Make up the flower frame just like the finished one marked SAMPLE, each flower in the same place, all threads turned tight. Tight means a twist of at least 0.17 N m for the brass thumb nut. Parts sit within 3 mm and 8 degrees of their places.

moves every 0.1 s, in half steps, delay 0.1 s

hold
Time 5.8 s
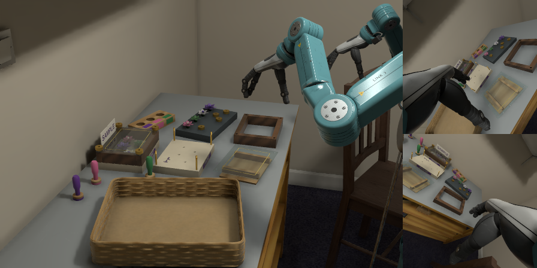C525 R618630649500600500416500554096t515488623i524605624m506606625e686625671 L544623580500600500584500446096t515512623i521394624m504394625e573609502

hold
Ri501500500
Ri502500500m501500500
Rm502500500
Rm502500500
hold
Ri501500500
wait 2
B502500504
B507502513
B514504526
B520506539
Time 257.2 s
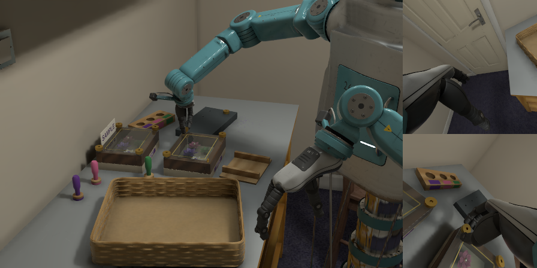C525 R483672634500600501514499599023t514529624i524566625m506567625e534589636 L535623428500600500591500542096t515512623i521394624m504394625e616610410

R502500500498386500500
R502500500500386500500t501499500i500501500
R500500500500386500500t501502501i499497500m500498501
R500500502498386500500i499494500m500496501
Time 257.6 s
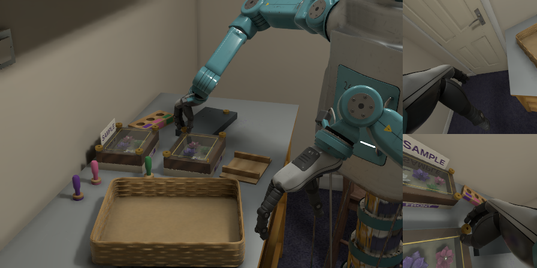C525 R484672634500600501436499577027t515526624i524568625m506568625e544577645 L535623428500600500591500542096t515512623i521394624m504394625e616610410

R500498502498394500500t500504500m500496500
R502498502500432500500t500505500i500496500m500495500
Rt501505499i500497499m500498499
R500500500498496500500t501512496i499493497m500494497
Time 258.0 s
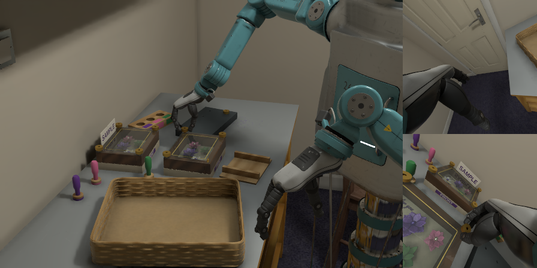C525 R484671634500600501403500526019t515530624i524564626m507564626e549568649 L535623428500600500591500542096t515512623i521394624m504394625e616610410

Rt502519493i498489496m499490495
Rt502519493
Rt501513497i499491498m500493498
R498498500500508500500
R498498498500546500500
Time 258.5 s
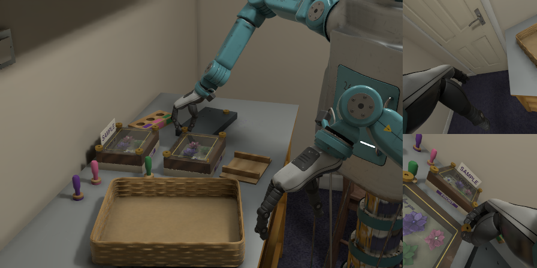C525 R484672634500600500403500526017t515532624i524564625m506564625e550568649 L535623428500600500591500542096t515512623i521394624m504394625e616610410

R498498498500588500500
R498500498500610500500
R498500498500614500500
R498498498500614500500
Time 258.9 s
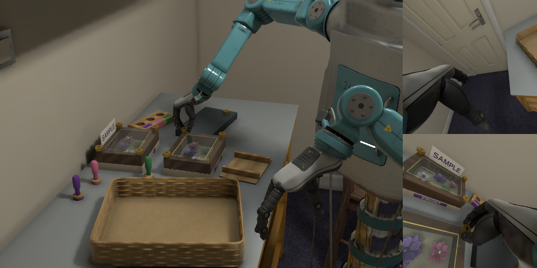C525 R483672634499600499430500571017t514531624i524562625m507563625e546574647 L535623428500600500591500542096t515512623i521394624m504394625e616610410

R498500500502614500500t504514496i498494498e453556456
R498500500502614498500t504513496i498495498m499494497
R498498498502614500500t503512496
R498500500500614500500
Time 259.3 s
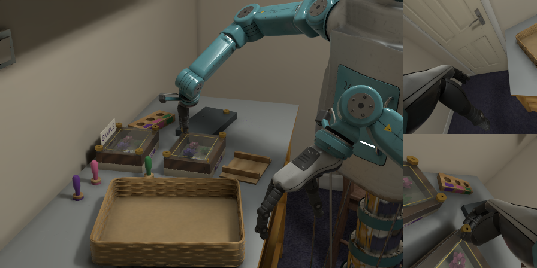C525 R483671634500600500505500600017t514531624i524562625m507563625e537586638 L535623428500600500591500542096t515512623i521394624m504394625e616609410

R500500500500608500500t502509497i499495498m500496498
R500498500502568500500t501503500i500498500m500498500
R500498498502518500500t500499500i500501500m500501500
R500498500500458500500t500499500i500501500m500501500
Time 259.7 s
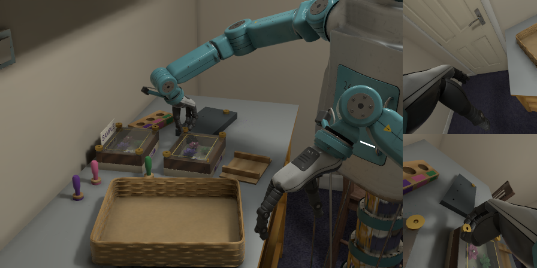C525 R483672634500600500569500573018t515531624i524564625m506564625e530594629 L535623428500600500591500542096t515512623i521394624m504394625e616609410

R500500500500412500500t500498500i500501500m500502500
R502500500500390500500t500497500i500502500m500502500
R502500500500386500500t499495500i500504500m500504500
R502500500500388500500t500496500
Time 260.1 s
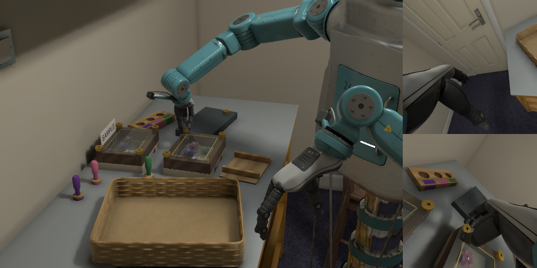C525 R483671634500600500524500597023t515528624i524566626m506566625e535589636 L535623428500600500591500542096t515512623i521394624m504394625e616609410

R502500500500388500500m500502500
R500500502498388500500
R500500502498388500500t500503500i500496500m500497500
R500500502498388500500t500505500i500494500m500495500
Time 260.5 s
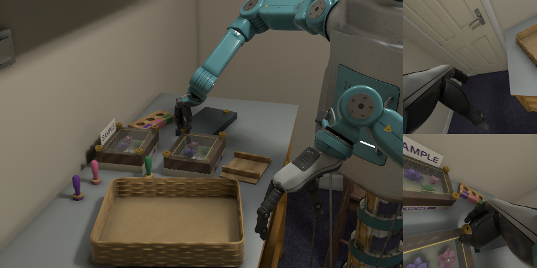C525 R483671633500600500444500583029t515525624i524569626m506569625e544577645 L535623428500600500591500542096t515512623i521394624m504394625e616609410

R500500502500396500500t500505500i500494500m500495500
R503500504500434500500t500504500i500495500m500495500
R501500504498482500500i500498499m500498499
R498500500498542500500t501510497i499494498m500495498
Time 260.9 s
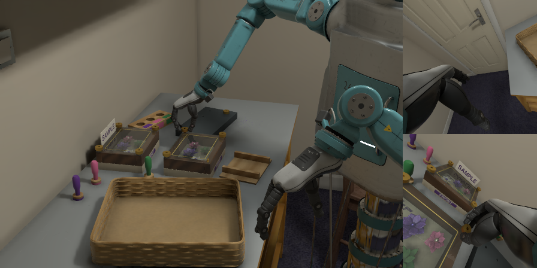C525 R484671634500600501404500527020t515529624i524564626m506565626e549568649 L535623428500600500591500542096t515512623i521394624m504394625e616609410

R498500500498590500500t502518494i498490497m500491496
R498500500500610500500t503520493i498490497m500491496
R498500500502614500500t503520493i498488497m500489496
R498500500502616500500i498488496e456560464
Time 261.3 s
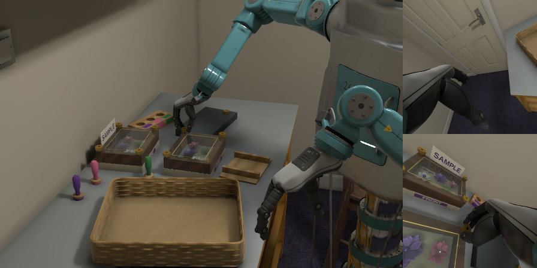C525 R483672634500600499429500571017t515531624i524562625m506563625e546574647 L535623428500600500591500542096t515512623i521394624m504394625e616609410

R498500500500616500500
R498498500500616500500i498489496m499491496
R498500500500616500500
R498500500502614500500t502519494i498491497
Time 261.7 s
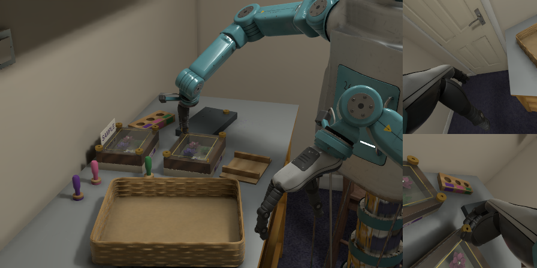C525 R483672634499600499516501599016t515531624i524561625m506563625e535589636 L535623428500600500591500542096t515512623i521394624m504394625e616609410

R500500498502606498500t502514496i498493498m500494498
R500500498500568498500t501505499i499498499m500498499
R500500498500520500500t500499500i501500500m500501500
R500500500500458502500t500498500i500501500m500501500
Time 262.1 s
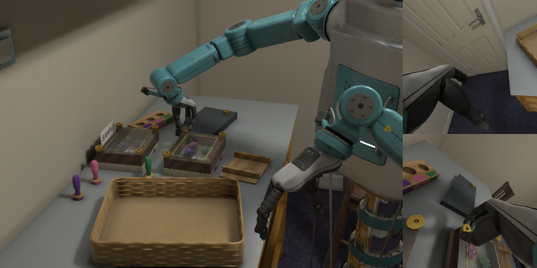C525 R483672634500600500569500573017t515531624i524563626m506564625e530594629 L535623428500600500591500542096t515512623i521394624m504394625e616609410

R502500500500412500500t500498500i500501500m500501500e527464545
R502500500500390500500t500497500i500502500m500502500
R502500500500386500500t500496500i500503500m500504500
R502500500500388500500
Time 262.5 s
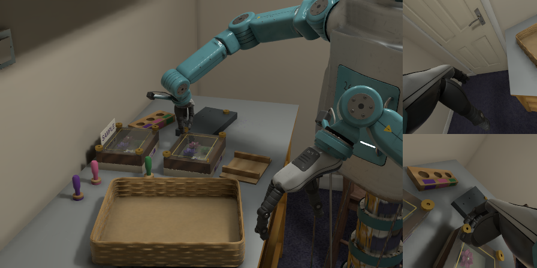C525 R483672634500600500524500597022t515528624i525565626m506566625e534588636 L535624428500600500591500542096t515512623i521394624m504394625e616610410

R500500500500388500500t500498500i500503500m500502500
R500500502498388500500i499502500
R500498502498388500500t500503500i499495500m500497500
R500498502498388500500t500505500i499494500m500495500
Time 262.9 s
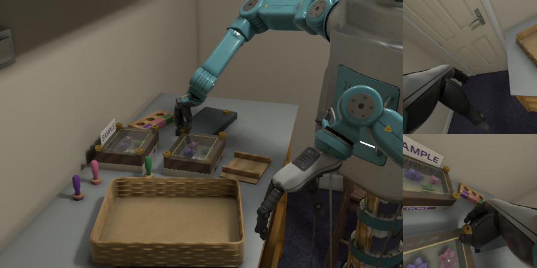C525 R483672634500600500444500583028t515525624i525568626m506569625e544577645 L535623428500600500591500542096t515512623i521394624m504394625e616610410

R500500502500394500500i500494500
R501500504500434500500t500504500i500498499m500495500
R500500502498476500500i500496499m500498499
Rt501510497i499492497m500495497
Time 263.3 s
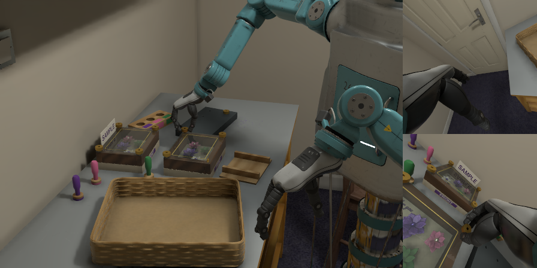C525 R484672634500600500404500527020t515529624i524564626m506565626e549568649 L535623428500600500591500542096t515512623i521394624m504394625e616610410

Rt502518494i498488497m500492496
Rt501514495i498491497m500493497
Ri498491498m500493498
R500498500500508500500t501513496i498491497
R498498500500546500500
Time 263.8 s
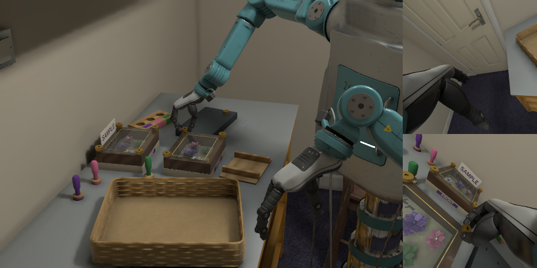C525 R484672634500600500403500526017t515531624i524562626m506564625e549568649 L535623428500600500591500542096t515512623i521394624m504394625e616610410

R498498500500588500500
R498498500500610500500t502515495m500493497
R500498500502614500500t503518495i498490497m500492497
R500498500502614500500t503520493i498489496m500491496
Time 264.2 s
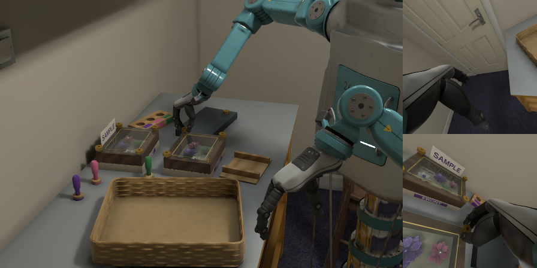C525 R483672634500600499430500571017t514530624i524561625m506563625e546574647 L535623428500600500591500542096t515512623i521394624m504394625e616610410

R500498500500614500500t503521493m500490496e453556456
R498498500500614500500i498488496
R498498500502614500500
R500498500502614500500
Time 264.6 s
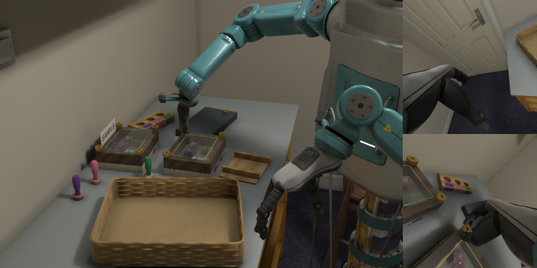C525 R483672634499600499506501600017t515531624i524561625m507563625e537586638 L535623428500600500591500542096t515512623i521394624m504394625e616609410

R500498500500606500500t502515495i498492497m499493497
R500498498500566500500t501505499i499497499m500498499
R500498498500516500500t500499500i500501500m500501500
R500498500500456500500t500498500i500501500
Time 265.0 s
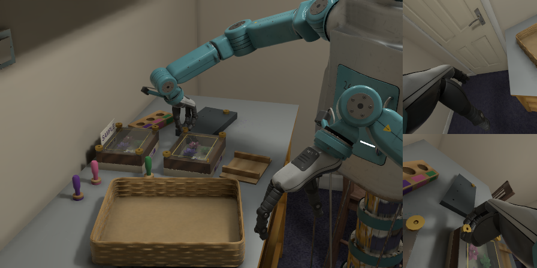C525 R483672634500600500569500572017t515531624i524562626m506564625e530594629 L535623428500600500591500542096t515512623i521394624m504394625e616609410

R500500500500410500500t500498500i500501500m500501500
R500500500500390500500t500498500i500501500m500502500
R502500500500386500500t500496500i500503500m500504500
R502500500500386500500
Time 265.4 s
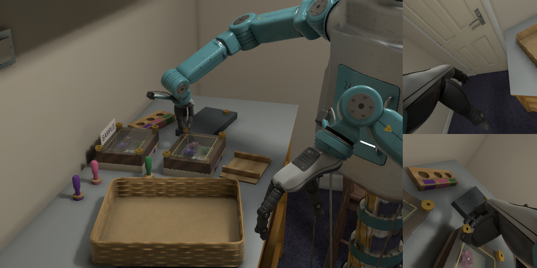C525 R483672634500600500524500597022t515528624i524564626m506566625e535589636 L535623428500600500591500542096t515512623i521394624m504394625e616609410

R502500500500388500500t500498500i500504500m500502500
R502500502500388500500
R502500502498388500500t500503501i499495500m500497500
R500500502498388500500t500505501m500495500
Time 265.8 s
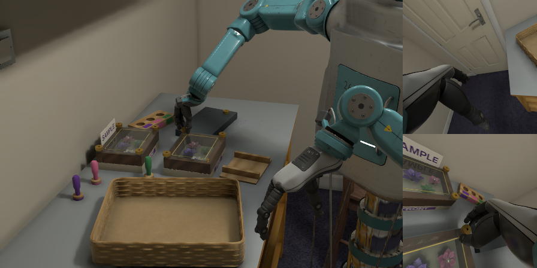C525 R483672634500600501436499577028t515525624i524568626m506569625e546574647 L535623428500600500591500542096t515512623i521394624m504394625e616609410

R500500502498394500500t500505500i499494499m500495500
R502500502500432500500m500498500
R500500502500482500500t501507498i500495499m500498499
R498500500498544500500t501514495i499491497m500494497
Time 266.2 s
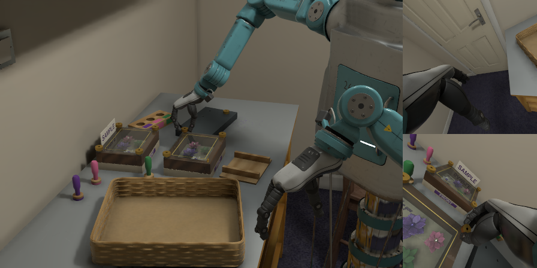C525 R484672634500600500404500527020t515529625i524564626m506565626e549568649 L535623428500600500591500542096t515512623i521394624m504394625e616609410

R498500500498590500500t502521493i498487496m499490496
R498500500500610500500t502521493
R498498502500614500500m499490496
R500498502500614500500e458558465
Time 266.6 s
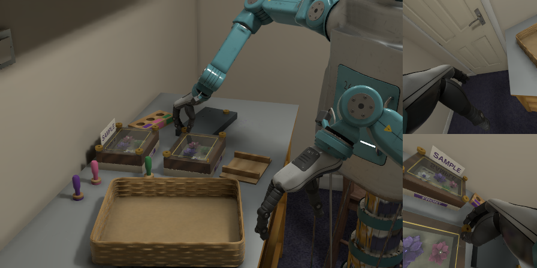C525 R483672633499600499430500571017t515531624i524561625m506564625e546574647 L535623428500600500591500542096t515512623i521394624m504394625e616609410

R500500502502614500500
R500500500502612498500
R500498500502612498500
R500500500502612498500e458540445
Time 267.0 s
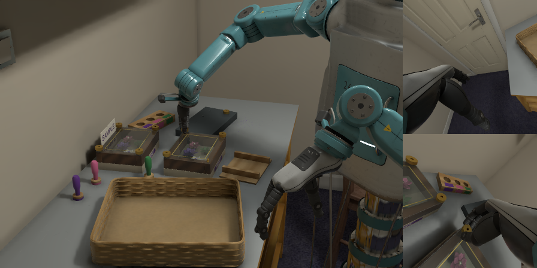C525 R483672634499600499507501600016t514531624i524561625m506564625e537587638 L535623428500600500591500542096t515512623i521394624m504394625e616609410

R502500500502604500500t502516495i498492497m500493497
R502498498500566500500t501505499i499497499m500498499
R502498498500516500500t500499500i500501500m500501500
R502500498500456500500t499498500m500501500
